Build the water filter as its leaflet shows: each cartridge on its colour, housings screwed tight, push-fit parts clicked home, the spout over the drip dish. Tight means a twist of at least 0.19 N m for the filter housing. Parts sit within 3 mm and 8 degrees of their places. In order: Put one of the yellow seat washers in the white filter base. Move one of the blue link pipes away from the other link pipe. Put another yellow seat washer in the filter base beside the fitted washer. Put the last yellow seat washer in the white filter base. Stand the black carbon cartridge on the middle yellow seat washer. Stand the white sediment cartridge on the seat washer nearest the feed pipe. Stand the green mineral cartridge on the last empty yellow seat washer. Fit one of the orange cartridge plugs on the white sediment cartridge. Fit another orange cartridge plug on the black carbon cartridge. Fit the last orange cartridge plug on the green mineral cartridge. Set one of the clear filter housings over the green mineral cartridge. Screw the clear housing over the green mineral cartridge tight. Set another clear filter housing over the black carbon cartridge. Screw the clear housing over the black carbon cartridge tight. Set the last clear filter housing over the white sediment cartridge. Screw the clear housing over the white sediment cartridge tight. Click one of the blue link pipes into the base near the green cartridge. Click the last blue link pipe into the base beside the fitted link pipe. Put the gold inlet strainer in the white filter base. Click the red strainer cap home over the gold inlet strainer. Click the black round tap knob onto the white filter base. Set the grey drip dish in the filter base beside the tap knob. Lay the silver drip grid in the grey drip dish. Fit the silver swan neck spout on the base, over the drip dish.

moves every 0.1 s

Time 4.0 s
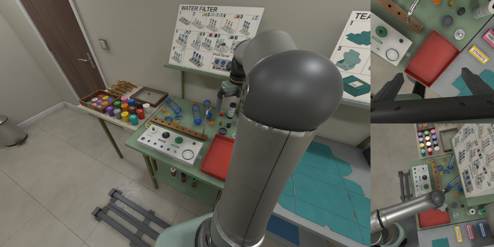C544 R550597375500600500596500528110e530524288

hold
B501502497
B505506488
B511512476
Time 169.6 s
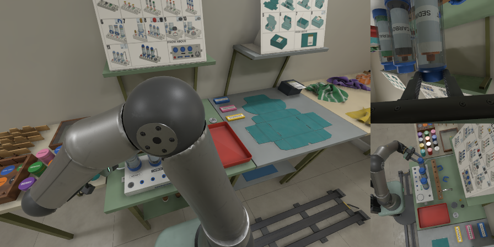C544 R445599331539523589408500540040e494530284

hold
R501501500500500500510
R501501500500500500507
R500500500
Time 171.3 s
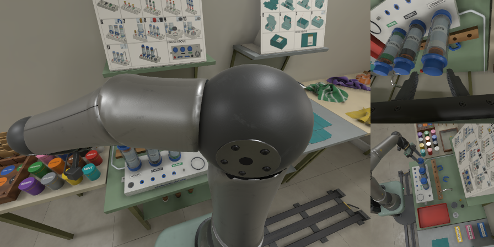C544 R444596330522579557403522508053e514523274

R500501501473488501500
R500500501473487502503
R500500501474486505500
R501499500475486507500
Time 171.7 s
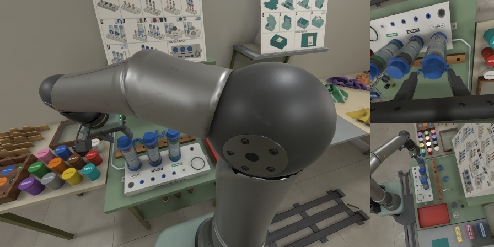C544 R444596330509596525403515480056e517523274

R500501500477487507500
R500505500480488506500
R500512500487492504500
R500516500494496501500
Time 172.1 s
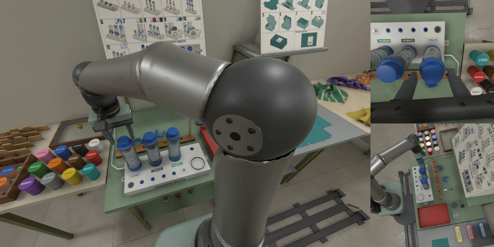C544 R444599330500600501407500464056e517523279

R500511499
hold
hold
hold
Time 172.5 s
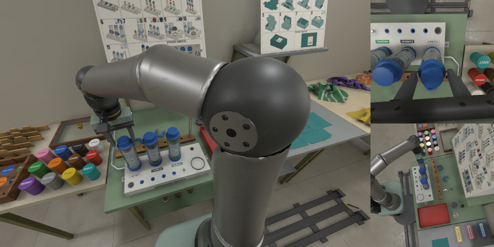C544 R444601330501600500407501464056e517524280

R500500500500500500480
hold
hold
hold
R500500500500504501500
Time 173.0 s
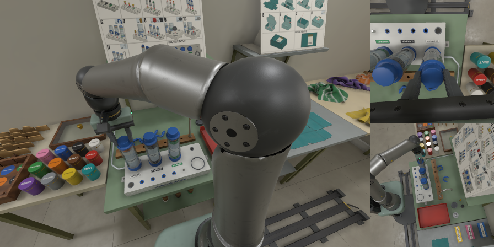C544 R444601330501600500407501464040e517524280

R500500500500522501500
R500500500500542500500
R500501500500550500500
R500501500500551500500
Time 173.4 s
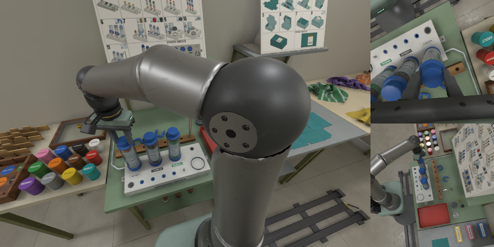C544 R444601330500600500401500516040e517524279

R500501500500552500500
R500501500500553500500
R500501500500553500500
R500501500500552500500
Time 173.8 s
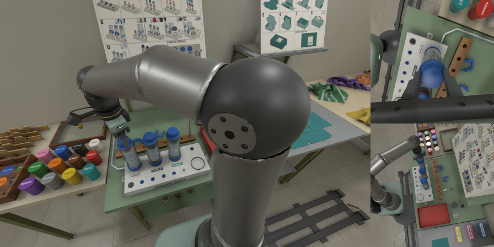C544 R444601330500600500443500582040e516524279

R500500500500552500500
R500500500500552500500
R500501500500552500500
R500501500500552499500
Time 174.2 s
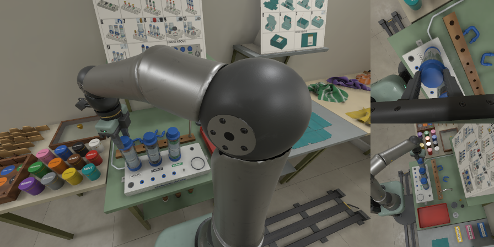C544 R444601330500600500519500598040e516524279

R500501500500552499500
R500501500500552500500
R500501500500552500500
R500501500500552499500
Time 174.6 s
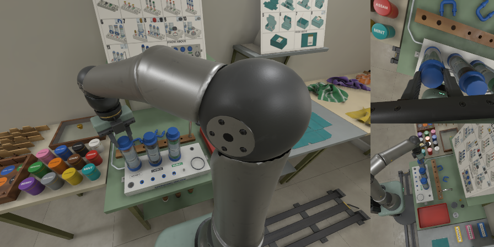C544 R444601330500600500584500555040e516524278

R500500500500552499500
R500500500500552499500
R500501500500552499500
R500501500500552499500
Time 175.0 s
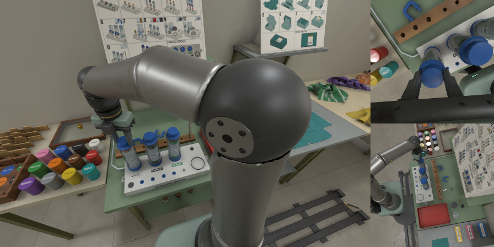C544 R444601330500600500598500478040e516524278

R500501500500552499500
R500501500500552499500
R500501500500552499500
R500500500500548499500
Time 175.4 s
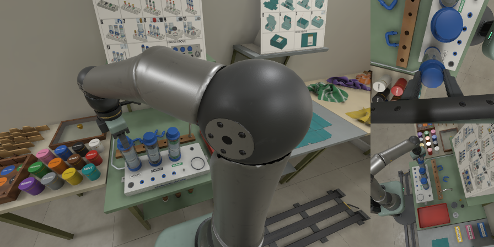C544 R444601330499600500553500415040e516523278

R500500500500530499500
hold
R500500500499502500500
hold
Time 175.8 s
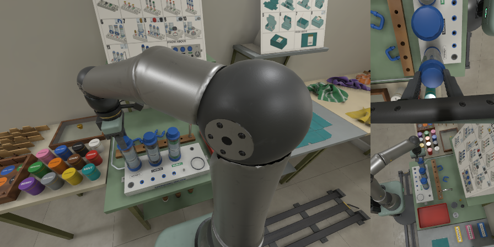C544 R444601330500600500528500404040e516523277

hold
R500500500500500500518
hold
hold
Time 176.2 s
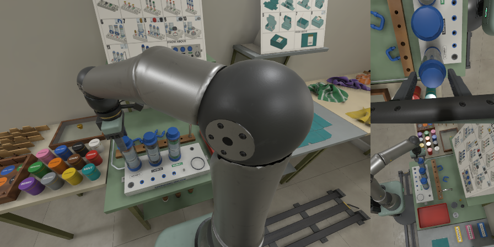C544 R444601330500600501528501404058e516523277

hold
R500500500499496500500
R500500500499477500500
R500500500500457500500
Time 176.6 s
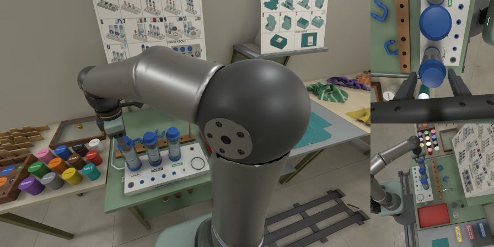C544 R444601330500600500550500414058e516524278

R500500500500448500500
R500500500500446500500
R500501500500446500500
R500500500500447500500
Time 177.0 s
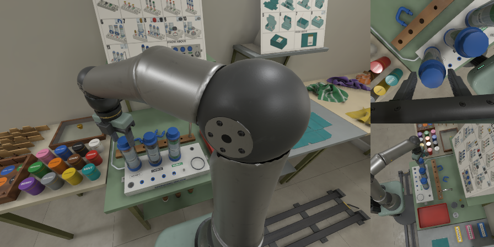C544 R444601330500600500598500478058e516524278

R500500500500447500500
R500500500500446500500
R500500500500447500500
R500500500500447500500
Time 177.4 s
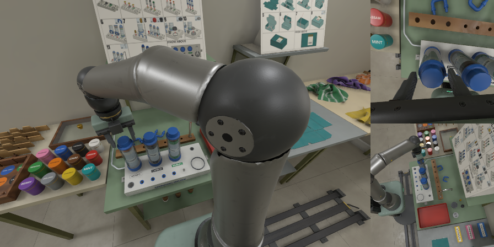C544 R444601330500600500583500556058e516524278

R500500500500447500500
R500500500500446500500
R500500500500446500500
R500500500500446500500
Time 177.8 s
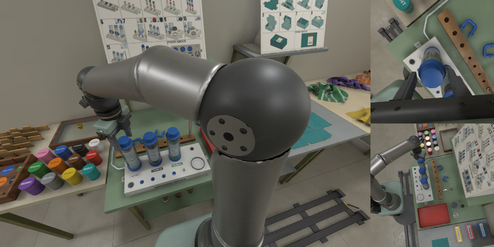C544 R444601330500600500515500599058e516524279

R500500500500447500500
R500500500500447500500
R500500500500446500500
R500500500500447500500
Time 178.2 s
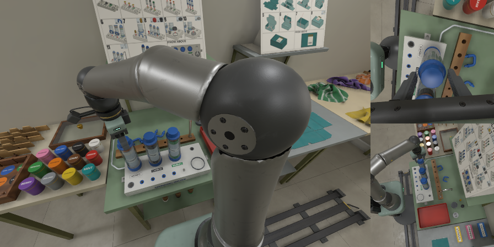C544 R444601330500600500438500578058e516524279

R500500500500447500500
R500500500500446500500
R500500500500446500500
R500500500500451500500
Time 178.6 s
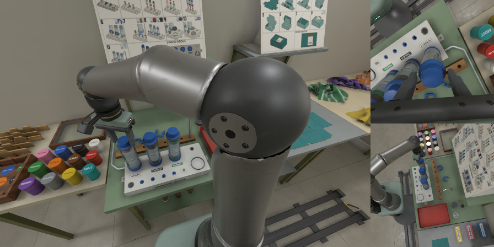C544 R444601330500600500400500508058e517524279

R500500500500470500500
R500500500500489500500
R500500500
R500500500500500500479
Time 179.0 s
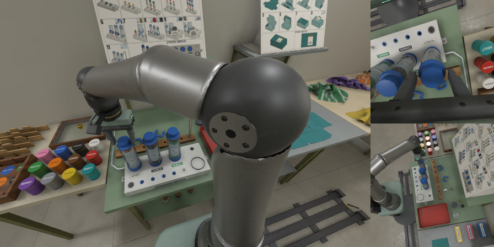C544 R444601330500600500401500490058e517524279

hold
hold
hold
R500500500500504500500
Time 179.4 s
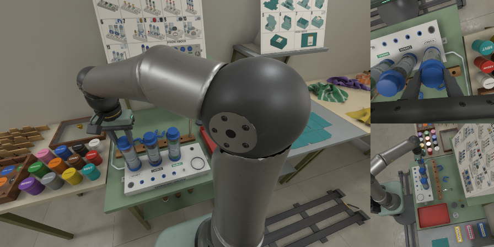C544 R444601330500600500400500491041e517524279

R500500500500523500500
R500500500500542500500
R500500500500550500500
R500500500500552500500
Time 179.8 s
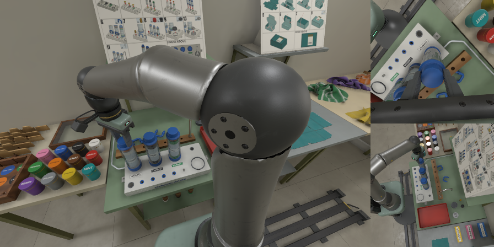C544 R444601330500600500414500551041e516524279

R500500500500552500500
R500500500500552500500
R500500500500552500500
R500500500500552500500
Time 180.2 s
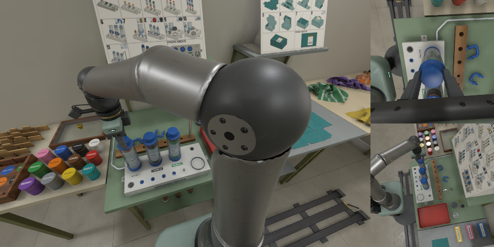C544 R444601330500600500477500597041e516524279

R500500500500552500500
R500500500500552500500
R500500500500553500500
R500500500500553500500
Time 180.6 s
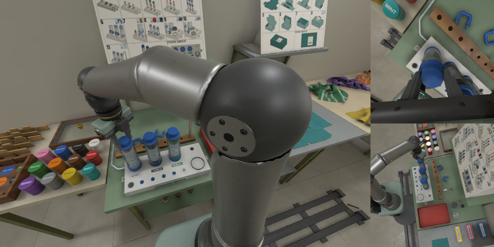C544 R444601330500600500554500584041e516524278

R500500500500552499500
R500500500500552499500
R500500500500552500500
R500500500500552500500
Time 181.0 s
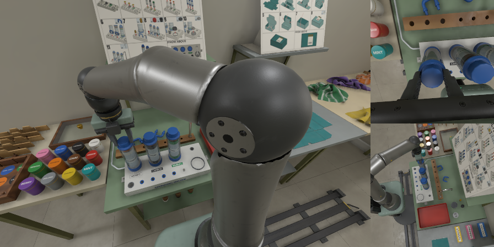C544 R444602330500600500598500520041e516523278

R500500500500552499500
R500500500500552499500
R500500500500552500500
R500500500500552500500
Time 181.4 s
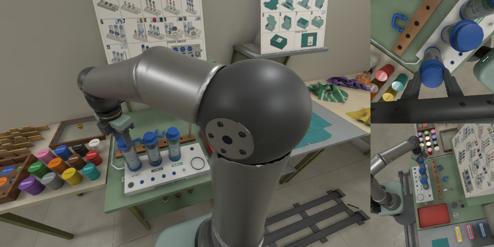C544 R444602330500600500583500444041e516523278

R500500500500552500500
R500500500500552500500
R500500500500552500500
R500500500500549500500
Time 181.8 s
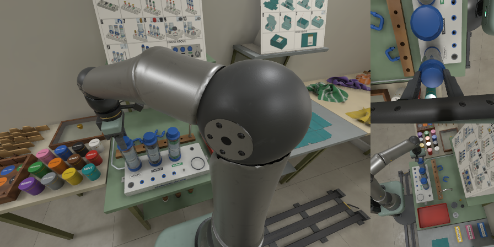C544 R444602330500600500518500402041e516523277

R500500500500530500500
R500500500500510500500
hold
hold
R500500500500500500517
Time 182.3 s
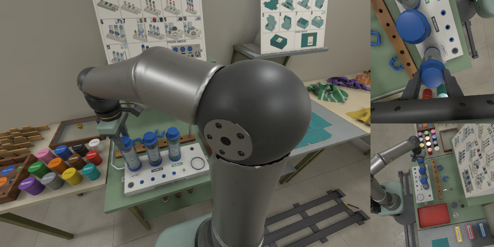C544 R444602330500600500501500400041e515523277

hold
hold
hold
R500500500499496500500
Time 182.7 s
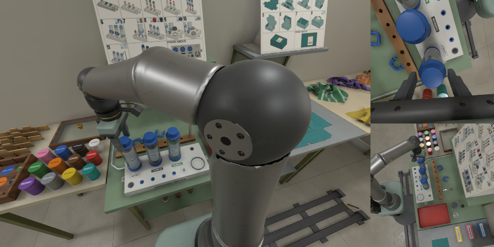C544 R444602330500600500501500400058e515523277

R500500500499478500500
R500500500500458500500
R500500500500449500500
R500500500500448500500
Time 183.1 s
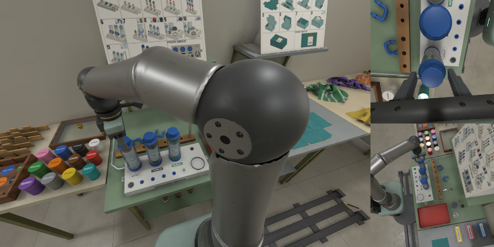C544 R444602330500600500552500414058e515524278

R500500500500448500500
R500500500500448500500
R500500500500448500500
R500500500500448500500
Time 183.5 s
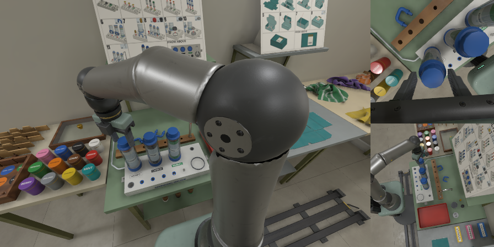C544 R444602330500600500597500477058e516524278

R500500500500448500500
R500500500500448500500
R500500500500448500500
R500500500500448500500
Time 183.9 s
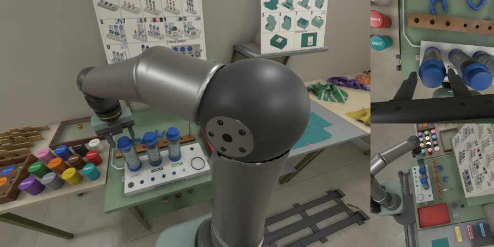C544 R444602330500600500584500554058e516524278

R500500500499448500500
R500500500499448500500
R500500500500448500500
R500500500500448500500
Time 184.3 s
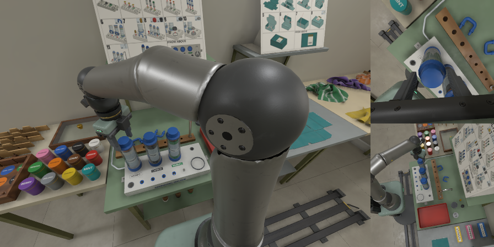C544 R444602330500600500520500598058e516524279

R500500500500448500500
R500501500500448500500
R500501500500448500500
R500500500500448500500
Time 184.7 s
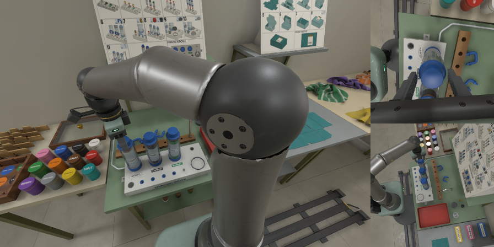C544 R444602330500600500444501583058e516524279

R501500500500448501500
R500500500500448501500
R500500500500448500500
R500500500500452500500
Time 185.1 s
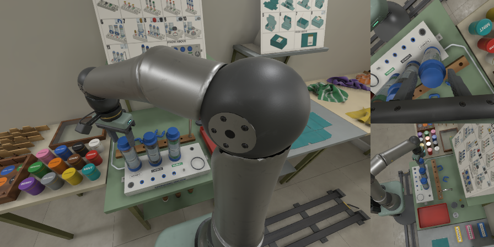C544 R444602330500600500402500517058e517524279

R500500500500470500500
R500500501500490500500
hold
R500500500500500500479
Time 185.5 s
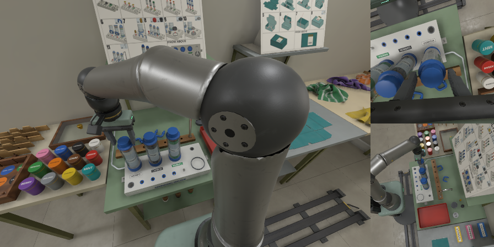C544 R444602330500600500400500491058e517524280

hold
hold
hold
R500500500500504500500
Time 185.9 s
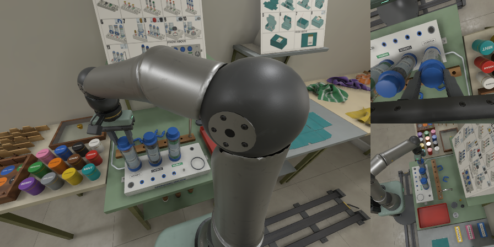C544 R444602330500600500400500490040e516524280

R500500500500522500500
R500500500500542500500
R500500500500551500500
R500500500500552500500
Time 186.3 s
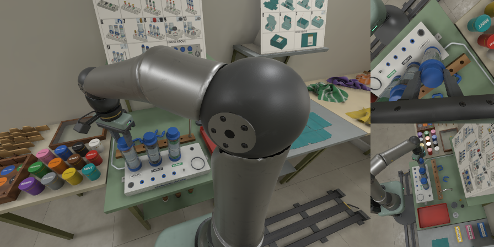C544 R444602330500600500410500543040e516524279

R500500500500552500500
R500500500500552500500
R499500500500552499500
R499500500500552499500
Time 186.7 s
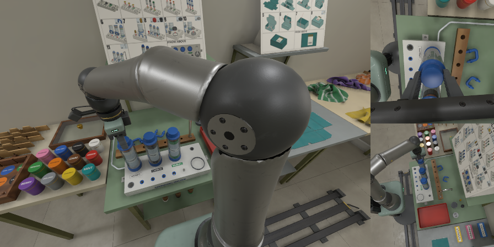C544 R444602330500600500468500595040e516524279

R499500500500552500500
R499500500500552500500
R499500500500552500500
R499500500500552500500
